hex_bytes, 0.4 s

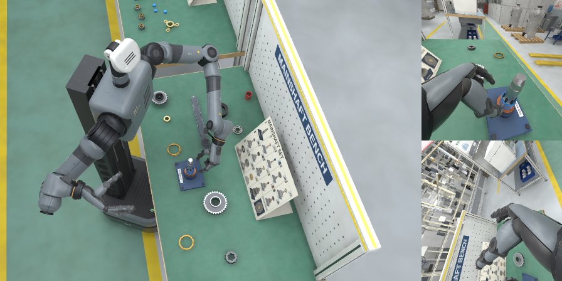R -211 1281 504, 90 4 44, 39 39 -84, 96, tips 17 -13 122, 29 106 123, 6 107 125, -18 107 121. L 59 1807 864, -63 76 -12, -30 -9 95, 36, tips 17 -11 124, 27 -82 125, 6 -43 74, -13 -40 66. Base. Camera 1922, 5 87 48, 100 -6 0

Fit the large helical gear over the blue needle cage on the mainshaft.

80080080080080080000080080080080080080080080080080080080084E8326F987F812768A0B800800800800800800800800800800800800800800800
